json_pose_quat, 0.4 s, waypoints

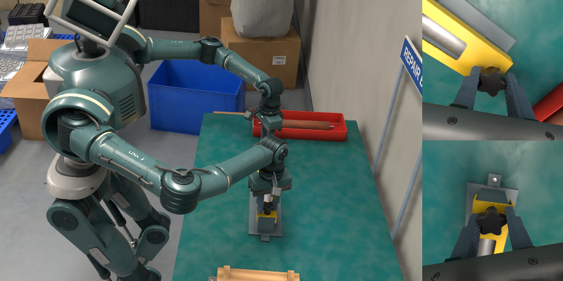R 534 -162 901, 0 0 -100, -93 -36 0, 33. L 536 159 900, 0 0 -100, -39 92 0, 33. Base. Camera 450 -1125 1827, -7 81 -59, 100 8 0
{"right": {"position": [0.534, -0.162, 0.901], "rotation": [0.001, 0.825, -0.566, 0.001], "gripper": 0.033}, "left": {"position": [0.536, 0.159, 0.900], "rotation": [0.001, -0.201, 0.980, -0.001], "gripper": 0.033}, "base": [0.000, 0.000, 0.000]}

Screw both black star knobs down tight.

{"right": {"position": [0.533, -0.163, 0.901], "gripper": 0.055}, "left": {"position": [0.537, 0.159, 0.900], "rotation": [0.004, -0.196, 0.981, 0.000], "gripper": 0.055}}
